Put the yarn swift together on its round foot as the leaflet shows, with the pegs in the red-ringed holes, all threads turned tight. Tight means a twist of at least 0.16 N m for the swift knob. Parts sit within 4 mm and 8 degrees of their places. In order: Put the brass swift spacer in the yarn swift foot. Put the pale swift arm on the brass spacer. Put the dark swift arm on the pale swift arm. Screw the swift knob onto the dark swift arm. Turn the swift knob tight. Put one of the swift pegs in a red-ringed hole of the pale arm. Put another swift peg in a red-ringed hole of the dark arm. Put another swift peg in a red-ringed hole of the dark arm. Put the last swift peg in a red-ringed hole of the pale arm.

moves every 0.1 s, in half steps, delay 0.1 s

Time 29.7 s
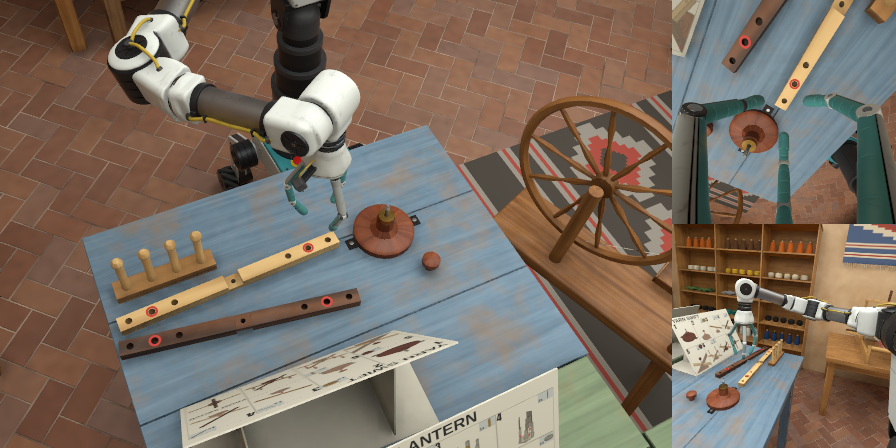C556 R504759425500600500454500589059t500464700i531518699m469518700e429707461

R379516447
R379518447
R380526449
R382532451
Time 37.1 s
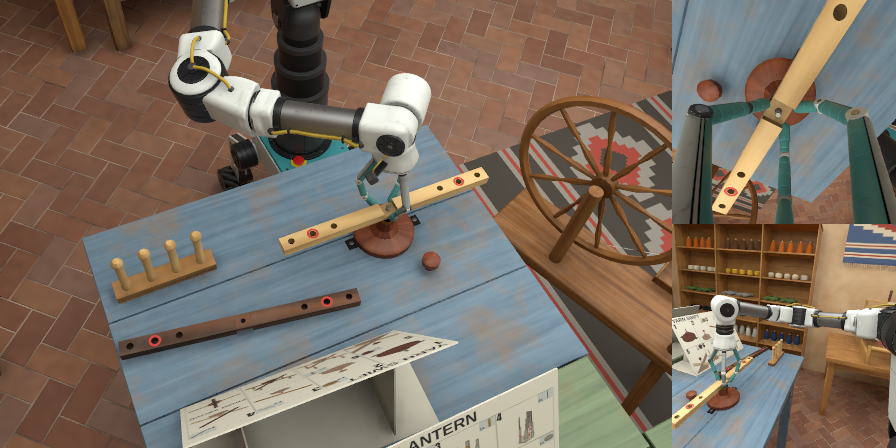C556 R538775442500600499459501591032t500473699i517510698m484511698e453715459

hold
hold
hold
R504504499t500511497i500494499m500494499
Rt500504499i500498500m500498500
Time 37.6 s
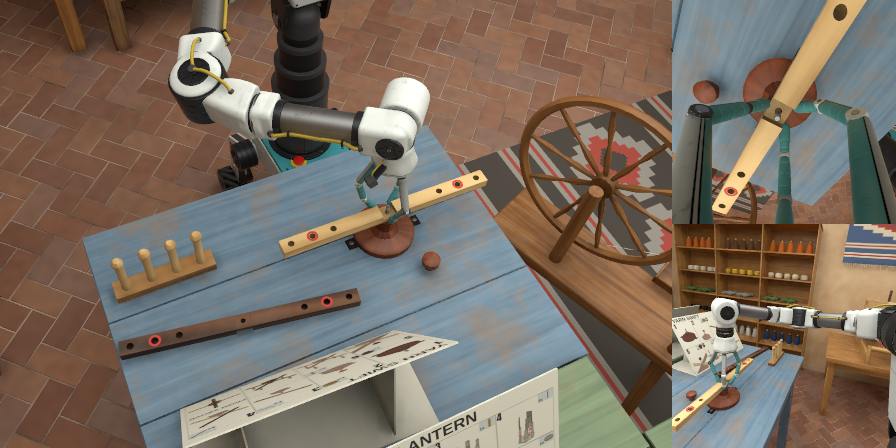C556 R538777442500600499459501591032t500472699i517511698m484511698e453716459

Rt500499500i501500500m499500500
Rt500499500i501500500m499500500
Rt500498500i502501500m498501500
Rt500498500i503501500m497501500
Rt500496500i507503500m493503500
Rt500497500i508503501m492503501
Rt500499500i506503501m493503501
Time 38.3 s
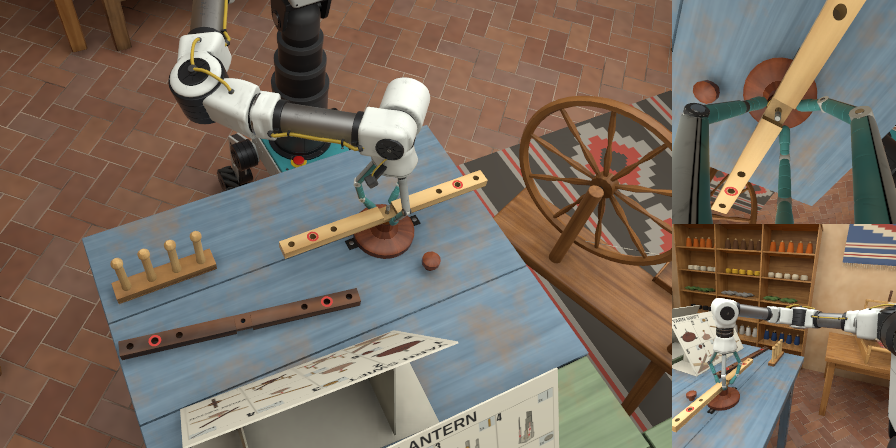C556 R538777442500600499459501591044t500467699i522514698m478514698e453716459

Rt500501500
R502502499i502501500
R502494499t500501500
R502482499
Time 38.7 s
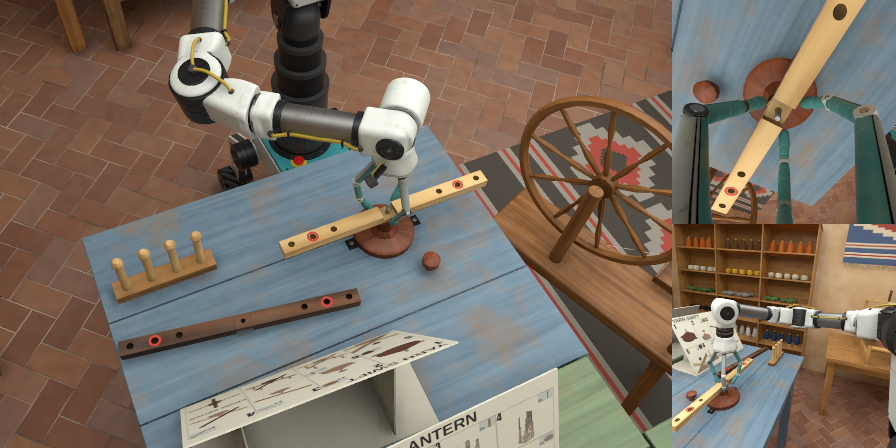C556 R538777442500600499459501591051t500468699i527516699m473516699e453716459

R503462497
R505448496t500502500i499499500m501499500
R511442490t500504499i495497499m505497499
R523448480t500501500i499499500m500499500
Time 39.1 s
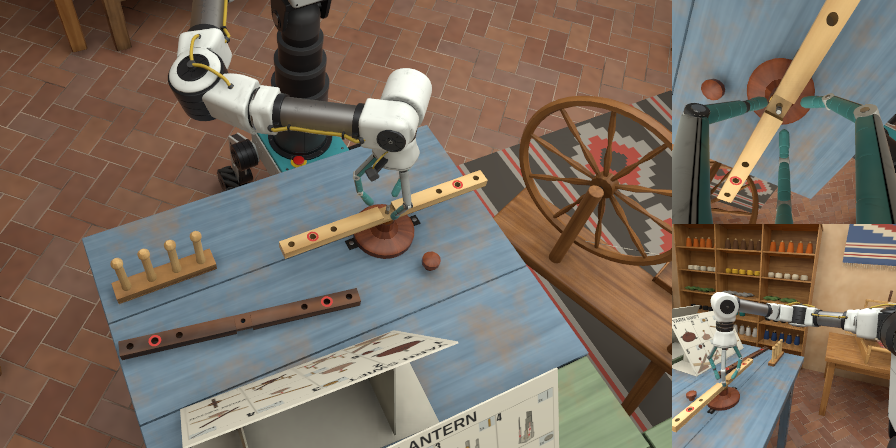C556 R538771442500600499459501591049t500469699i527516699m474515699e453714459

R542464461
R558484441i502501501m498501501
R573508423501500502500
R582530416
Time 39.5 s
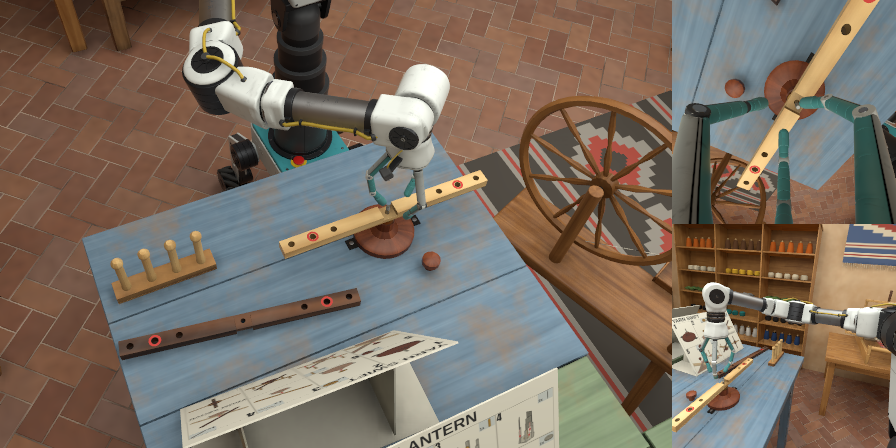C556 R545764435500600500459500591048t500470699i526515699m474515699e460709458

R580554419500500500500
R572572425
R554582442
R539580458
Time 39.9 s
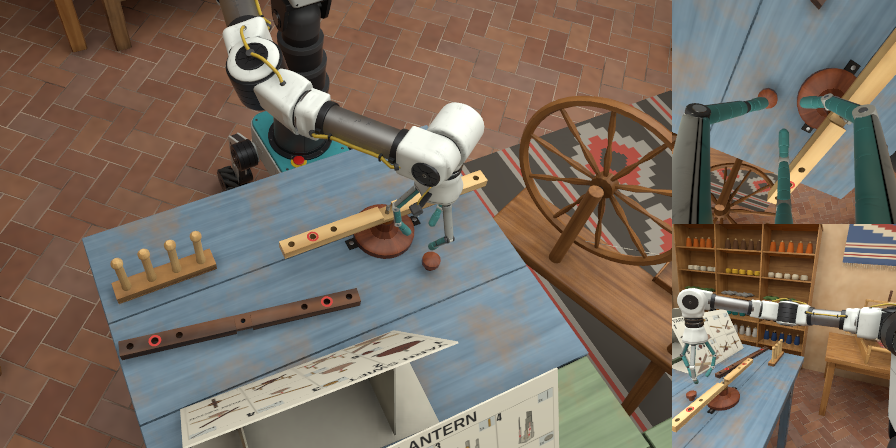C556 R557773422500600501459499591048t500470699i527515700m474515700e478708461

R523566475
R513548487
R506528494
hold
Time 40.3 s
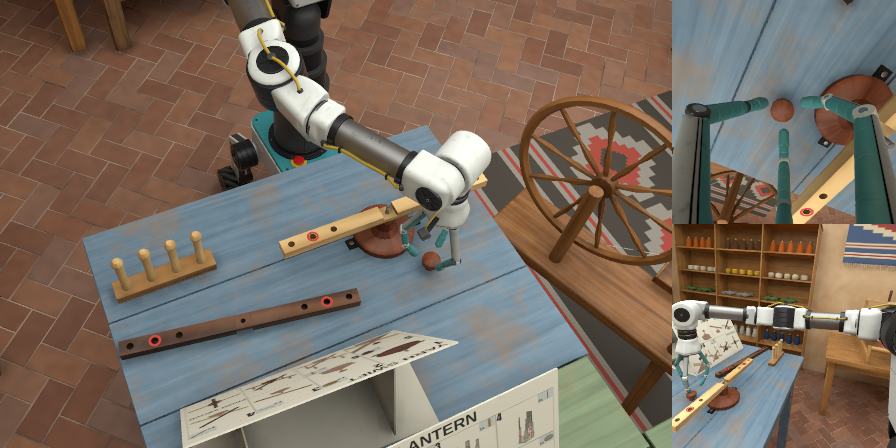C556 R560782419500600500458500591048t500470699i527515700m474515700e486712464

hold
hold
R507510502
R510516505
R513526508
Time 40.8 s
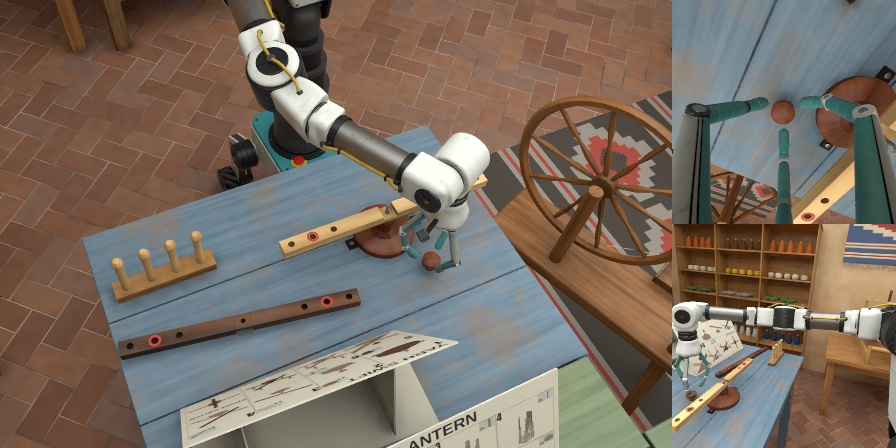C556 R561783418500600500459500591048t500470699i527515700m474515700e486713464

R513534506
R509536503
R506532500
hold
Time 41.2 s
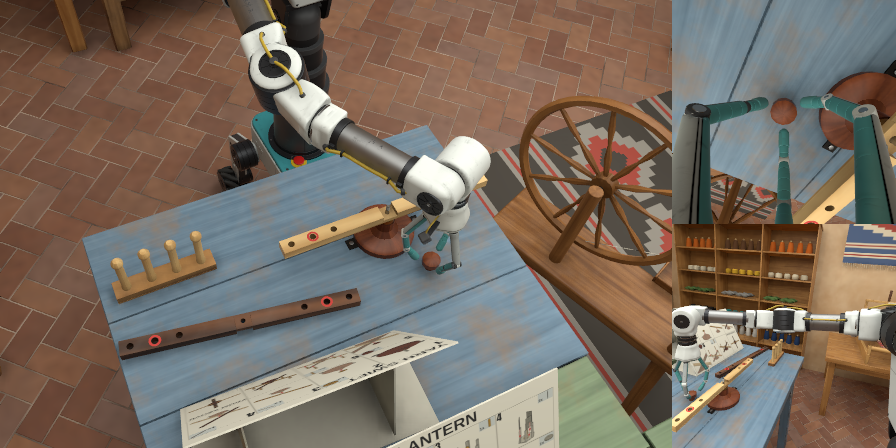C556 R562788420500600500459500591048t500470699i527515700m474515700e487715465

R504512499
hold
Rt500502500i498499500m503499500
Rt500508500i493496500m508496500
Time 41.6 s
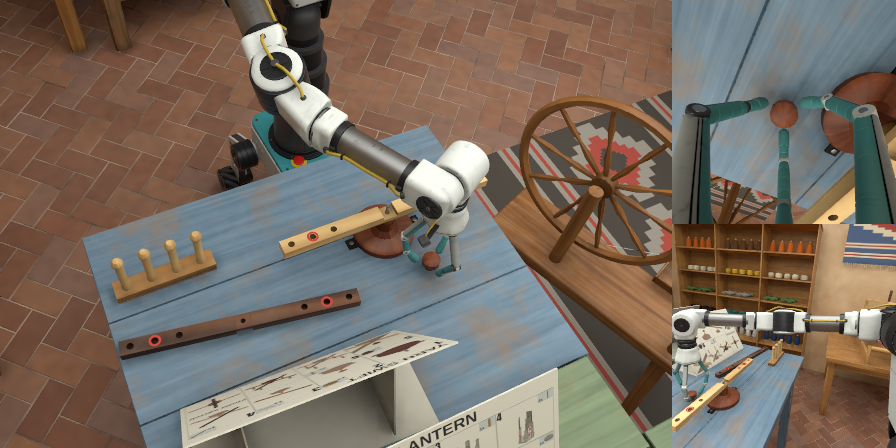C556 R562790420500600500459500591048t500470699i527515700m474515700e487716465

Rt500511500i490494500m510494500
Rt500502500i496498499m503498499
Rt500506498i490495497m510494497
Rt500513495i483490493m517490493
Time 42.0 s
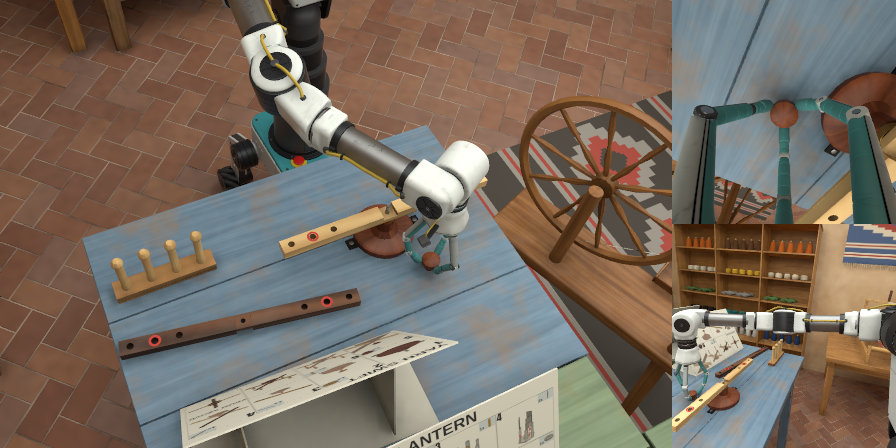C556 R562790420500600500459500591035t500476700i521512700m480512700e487716465

R504502499t500516495i480488493m521489493
R504494499m520489492
R508488499
R521482508
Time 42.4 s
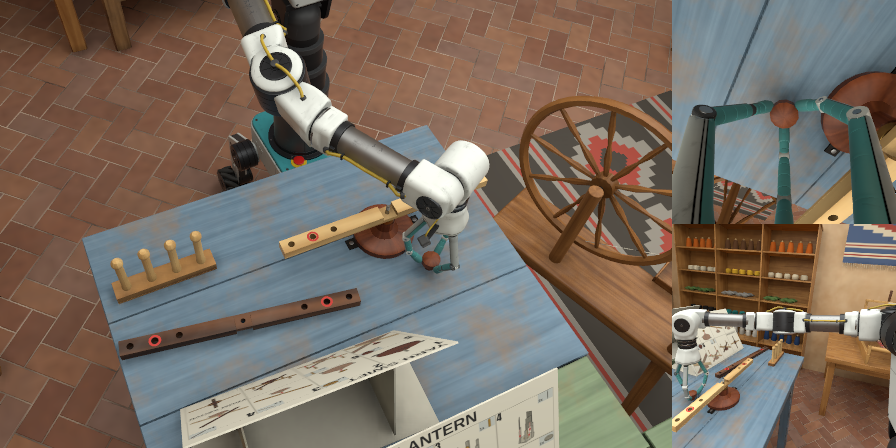C556 R562790420500600500459500591032t500478698i520512699m481511699e487716465

R535482516
R542494518
R537508515
R524520509
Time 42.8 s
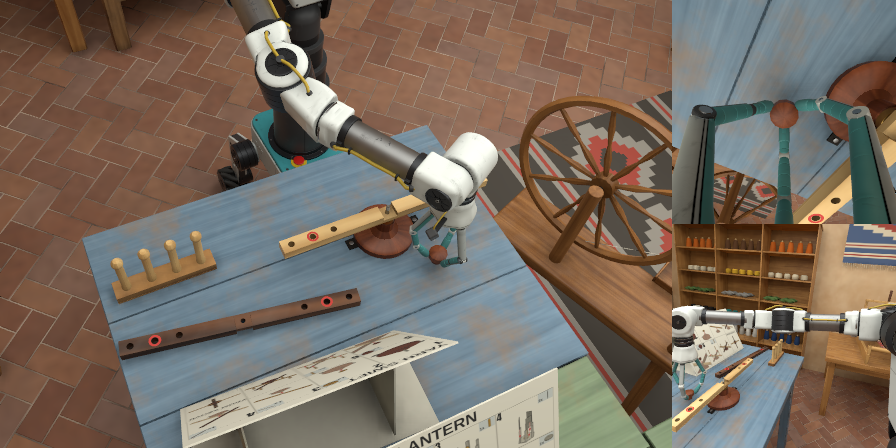C556 R566786422500600500459500591032t500478698i520511699m481511699e490714466

R514526504
R506520500
R504514499
hold
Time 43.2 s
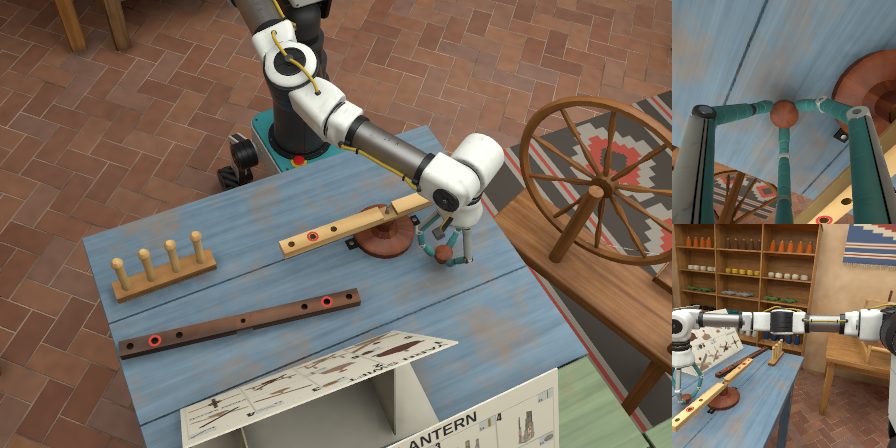C556 R569789423500600500459500591032t500478698i520511699m481511699e493715467

hold
hold
Rt500511497i485491495m515491495
Rt500504499i495497499m505497499
Rt500499500i501500500m499500500
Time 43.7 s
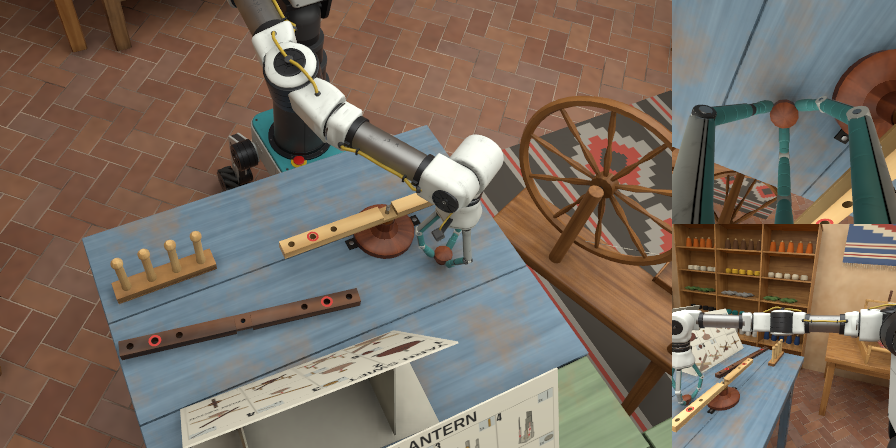C556 R569790423500600500459500591032t500478698i520511699m481511699e492715467

Rt500499500i501501500m499501500
Rt500498500i501501500m499501500
Rt500498500i502501500m499501500
Rt500497500i503501500m498501500
Rm496502500
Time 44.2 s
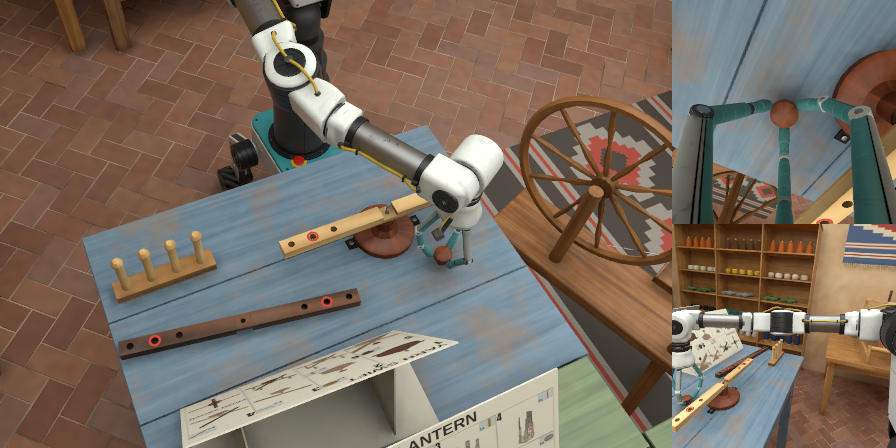C556 R569790423500600500459500591037t500475698i522513699m479513699e492715467

Rt500498501i502501500
Rt500498501
R504502499t500496501i502502500m497501500
R504494499t500492500i506504500m494503500
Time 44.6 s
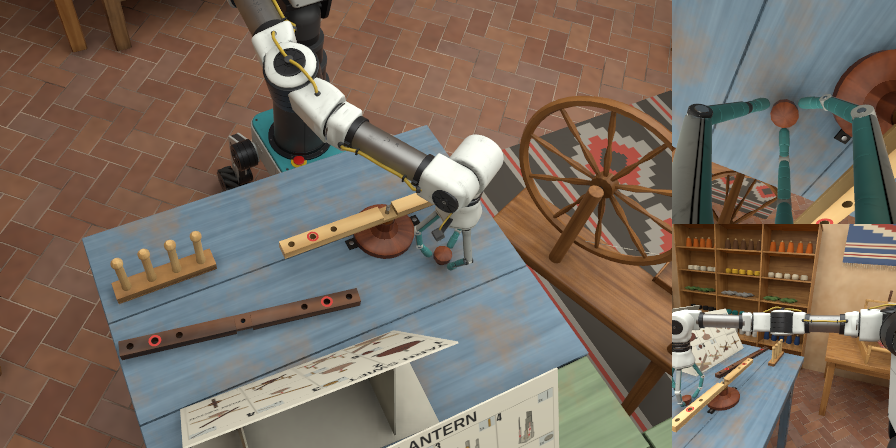C556 R569790423500600500459500591045t500471699i525514699m475515699e492715467

R503482497m494503500
R499462496
R489448493
R465442484
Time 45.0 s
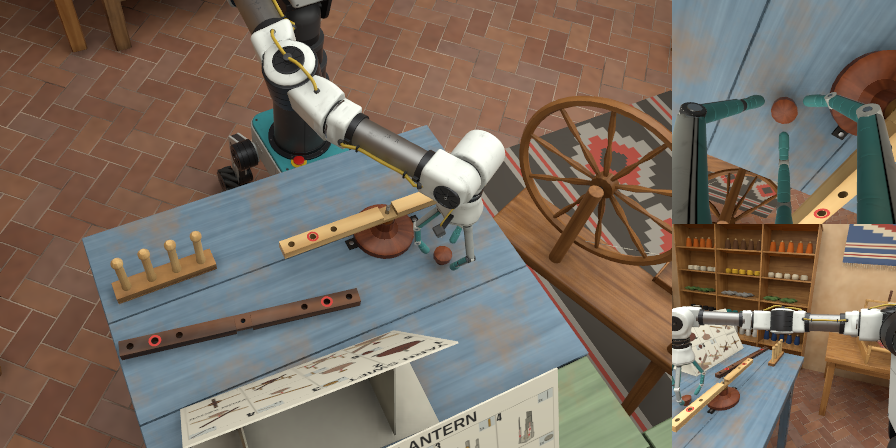C556 R568786423500600500459500591059t500464699i531518699m469518699e492714467

R438444472501502502500
R409454461503504501500
R391464456503506501500
R381476451502506499500
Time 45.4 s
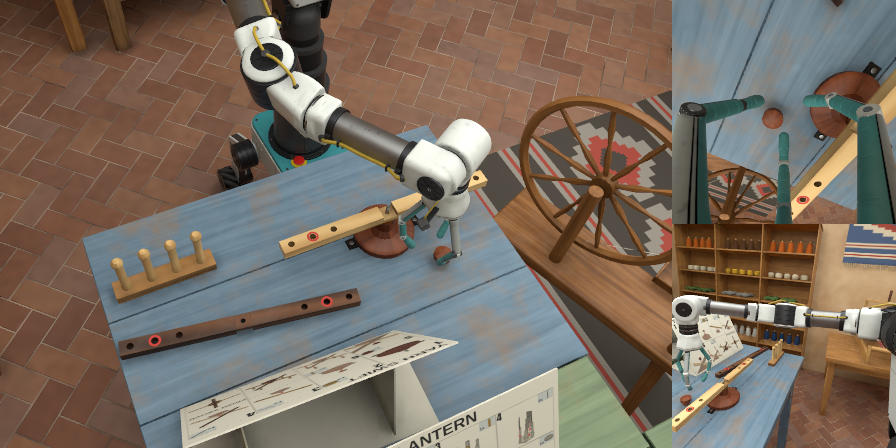C556 R557776419500600500460500592059t500464699i531518699m469518699e483710463

R376484451500506500500
R374492449500506500500
R374498451501506502500
R374502451501506502500
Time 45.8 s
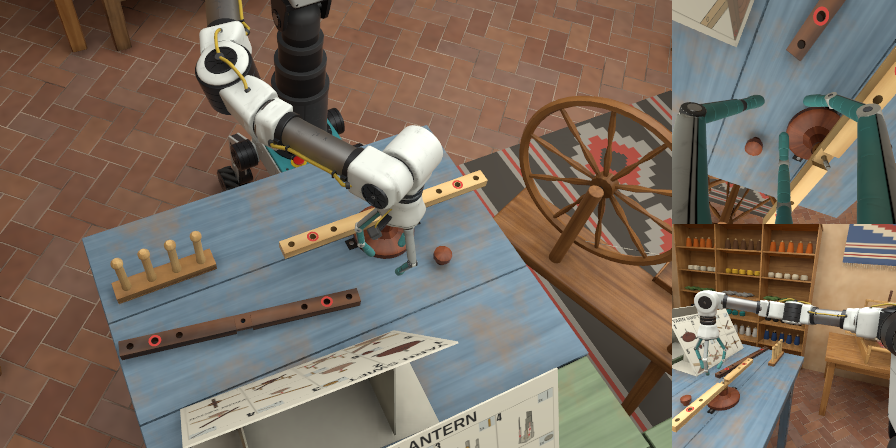C556 R536773411500600499463501593059t500464699i531518699m469518699e465709459

R374506451501506502500
R374510449500508500500
R374512449500508500500
R374516449500508500500
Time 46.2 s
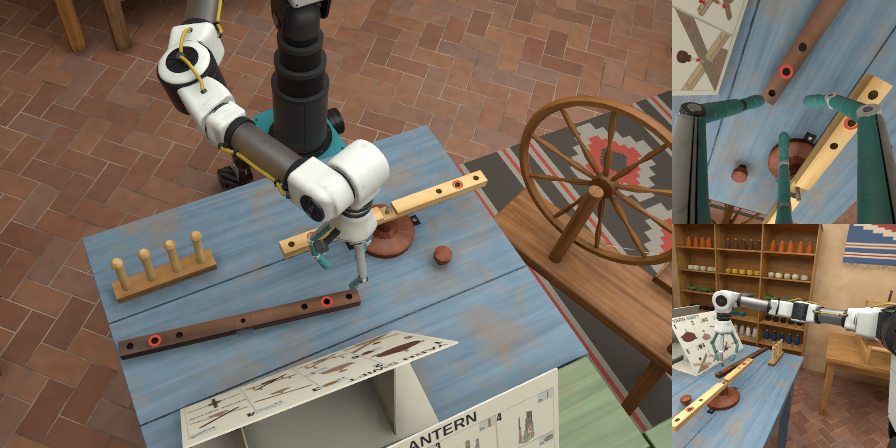C556 R515774403500600500467501594059t500464699i531518699m469518699e449709458

R374518449501506502500
R374520451501506502500
R376524451501506502500
R377528452500506500500
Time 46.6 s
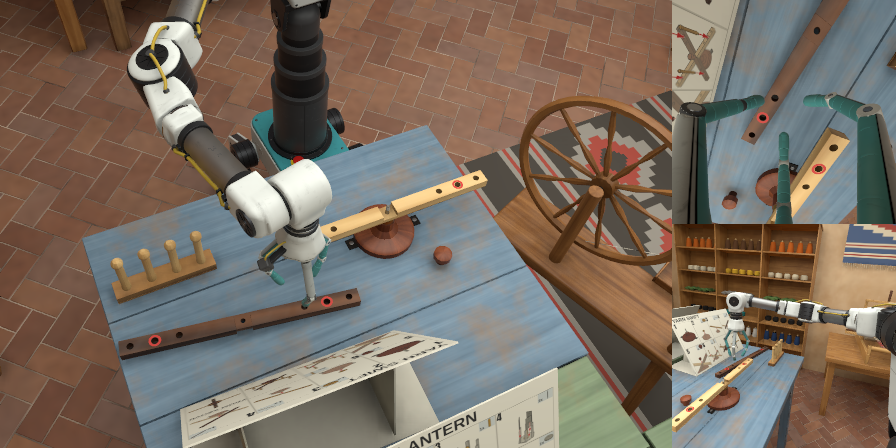C556 R493776395500600500470500595059t500464699i531518699m469518699e436710460

R381534451500506500500
R393538457
R412538464
R441536475501502502500
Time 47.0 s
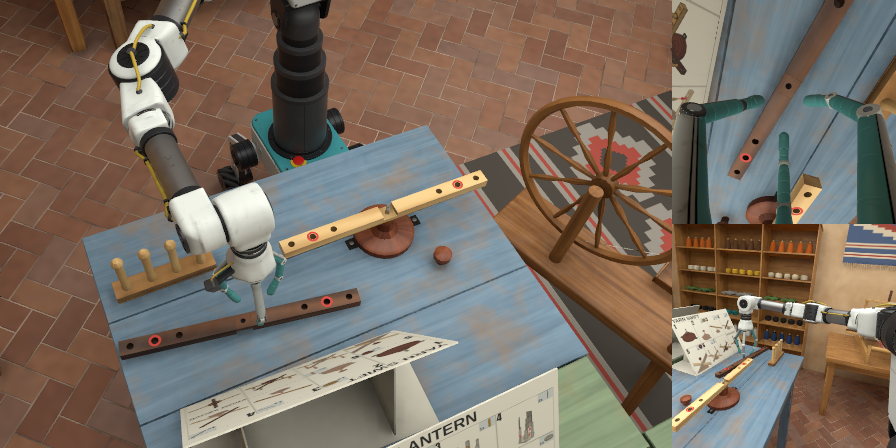C556 R474781388500600500473500596059t500464699i531518699m469518699e428711462

R465530484
R485522492
hold
R501504497498500501500
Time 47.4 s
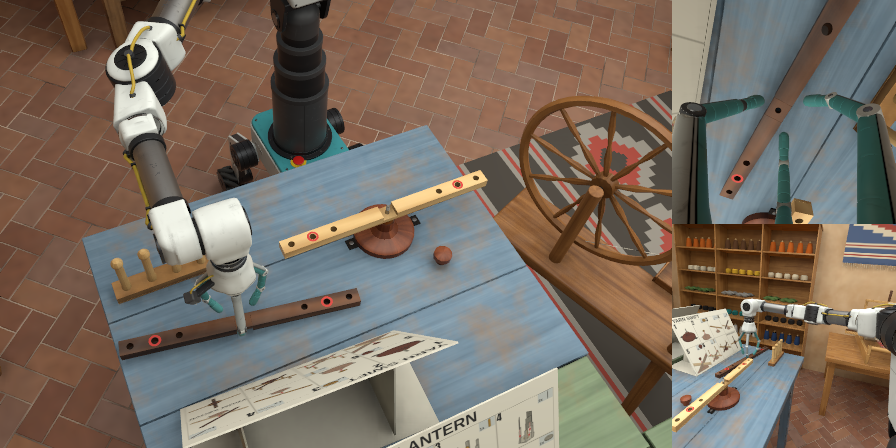C556 R467786386500600501474499596059t500464699i531518699m469518699e427713463

R504502499
hold
hold
R506506500
R509512503
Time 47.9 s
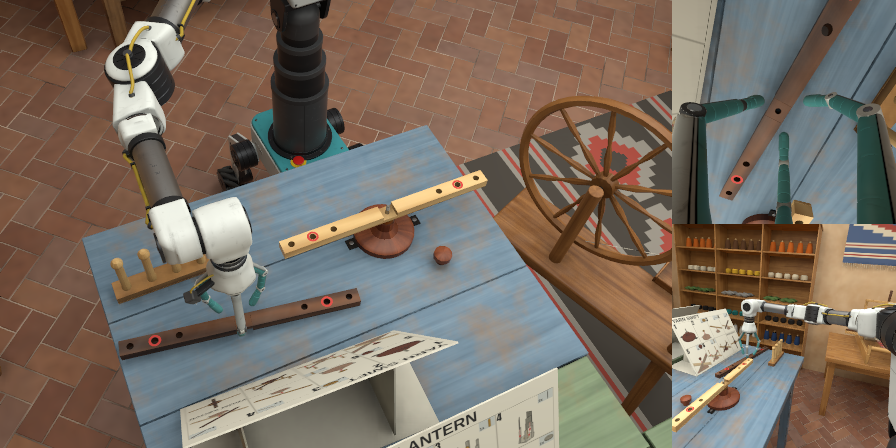C556 R467786386500600500474500596059t500464699i531518699m469518699e426713463

R512522504
R514530504
R511530503
R507526502
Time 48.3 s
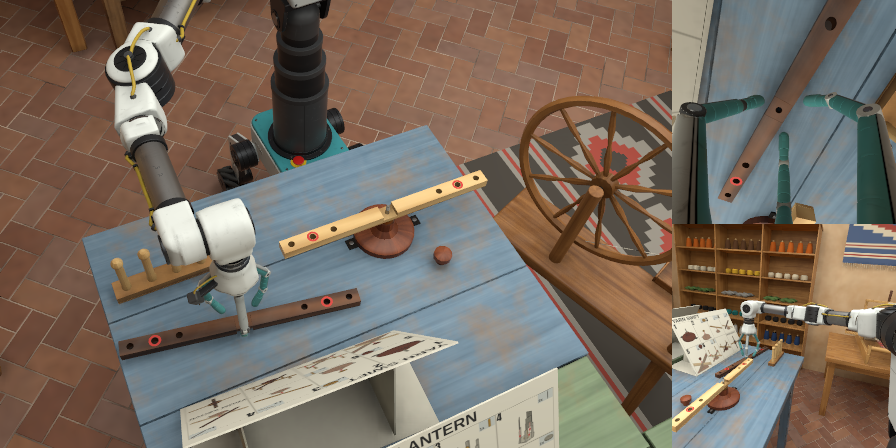C556 R469788386500600500474500597059t500464699i531518699m469518699e426714463

hold
hold
R503504497
Rt500503500i498499500m502499500
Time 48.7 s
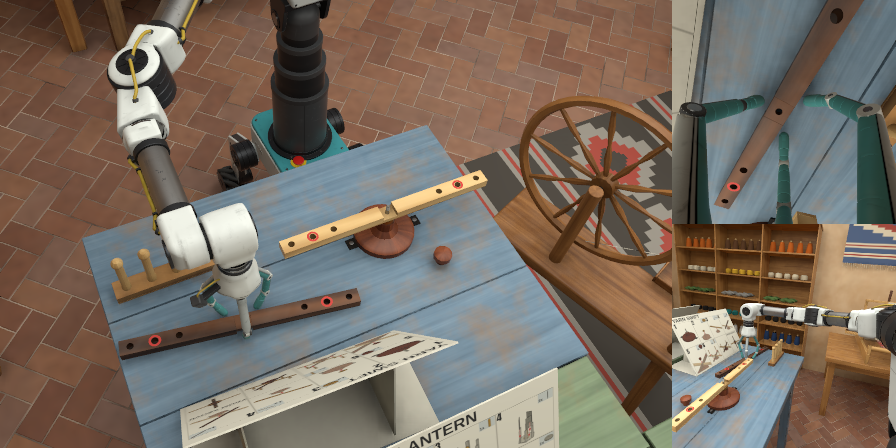C556 R469791387500600500474500597059t500464699i531518699m469518699e426715463

Rt500508500i493496500m507496500
Rt500512500i490494500m510494500
Rt500511500i490494500m510494500
Rt500504499i495497499m505497499
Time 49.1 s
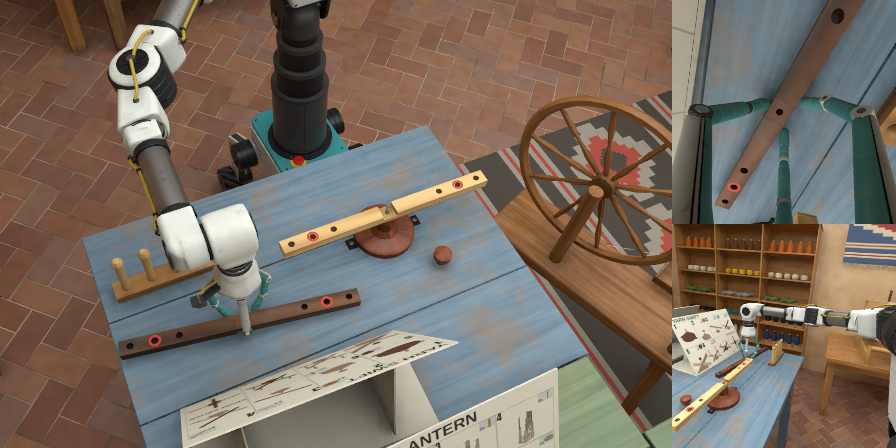C556 R469791387500600500474500596044t500472699i524514699m475514699e427715463

Rt500507497i493495497m508495497
R502502499t500511497i490492496m511492496
R502492499t500511497i492493497m508492497
R502478499500498500500t500513497i493492498m507491498
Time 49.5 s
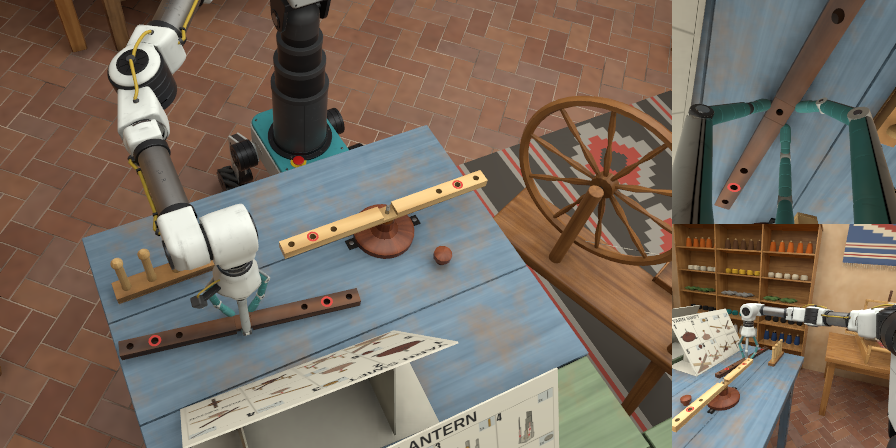C556 R469791387500600500474500596033t500474699i517512698m483512698e427715463

R506454500500490500500i494491498m505491498
R510430505500482500500t500512497i491492497m509492497
R521406514500470500500
R533392523500460500500
